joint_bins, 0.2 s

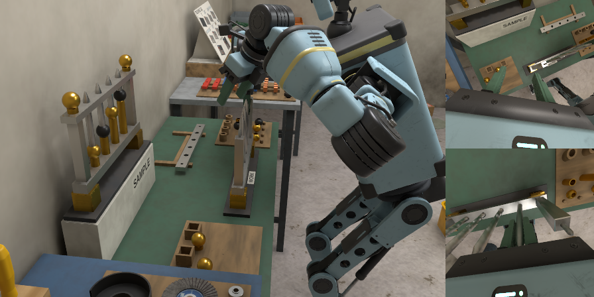R joints 119 26 -83 120 96 -96 94, 379 -68 209, -1 -1 -100, 1 -100 1, 16. L joints 151 85 -82 126 -67 91 -166, 380 339 396, 41 -29 -86, -57 -82 1, 56. Torso joints 406. Base. Camera 264 1279 718, 13 -89 -44, -99 -15 0

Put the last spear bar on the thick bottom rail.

128 128 128 128 128 128 128 64 128 128 128 128 128 128 128 130 128 128 128 128
